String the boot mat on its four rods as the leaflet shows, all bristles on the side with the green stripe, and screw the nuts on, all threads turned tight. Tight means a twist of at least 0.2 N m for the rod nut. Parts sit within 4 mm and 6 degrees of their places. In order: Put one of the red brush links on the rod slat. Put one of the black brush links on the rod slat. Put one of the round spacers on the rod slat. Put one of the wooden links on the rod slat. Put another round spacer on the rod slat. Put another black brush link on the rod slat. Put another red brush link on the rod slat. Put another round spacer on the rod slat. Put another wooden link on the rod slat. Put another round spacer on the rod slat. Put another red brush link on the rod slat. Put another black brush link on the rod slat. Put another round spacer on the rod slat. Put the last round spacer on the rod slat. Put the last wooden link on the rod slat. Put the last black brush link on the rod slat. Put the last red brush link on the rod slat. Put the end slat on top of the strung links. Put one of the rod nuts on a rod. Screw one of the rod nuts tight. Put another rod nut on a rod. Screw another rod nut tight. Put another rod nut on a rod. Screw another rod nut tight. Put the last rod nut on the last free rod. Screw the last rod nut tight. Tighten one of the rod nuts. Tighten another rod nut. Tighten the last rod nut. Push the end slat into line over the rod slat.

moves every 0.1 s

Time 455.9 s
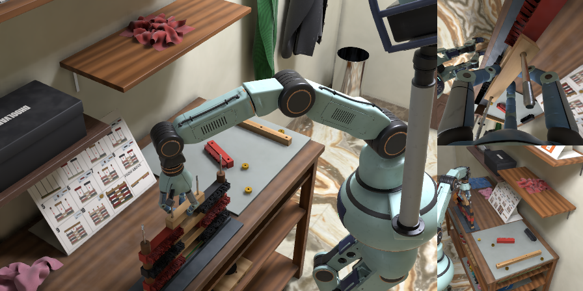C538 R469774524510599505419505558027t500473647i516511645m485511645e544694549

hold
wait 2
Rt500504499i499498499m501498499
Rt500499500i499500500m501500500
Rt500498500i502501500m498501500
Rt500496500i504502500m496502500
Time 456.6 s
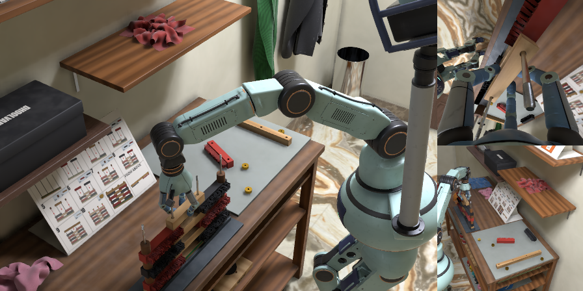C538 R469774524510599505419505558029t500471647i516512645m485512645e544694549

Rt500494500i509504501m489505501
Rt500494500i509504502m489504501
Rt500499500i507503502
Ri505501501
hold
